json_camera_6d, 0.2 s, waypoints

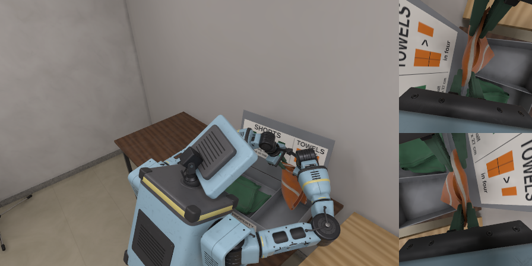R 501 198 1359, 23 46 86, 59 -77 26, 9. L 437 167 1423, 56 61 56, -59 77 -26, 15. Base. Camera 1267, -9 -84 -53
{"right": {"position": [0.501, 0.198, 1.359], "rotation": [-0.779, -0.446, 0.441, 0.586, -0.769, 0.256], "gripper": 0.009}, "left": {"position": [0.437, 0.167, 1.423], "rotation": [0.585, 0.182, -0.790, -0.587, 0.768, -0.258], "gripper": 0.015}, "base": [0.000, 0.000, 0.000]}

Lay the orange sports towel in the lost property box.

{"right": {"position": [0.513, 0.216, 1.380], "rotation": [-0.778, -0.448, 0.441, 0.584, -0.774, 0.246], "gripper": 0.004}, "left": {"position": [0.448, 0.184, 1.445], "rotation": [0.584, 0.188, -0.789, -0.583, 0.774, -0.248], "gripper": 0.009}, "base": [0.000, 0.000, 0.000]}
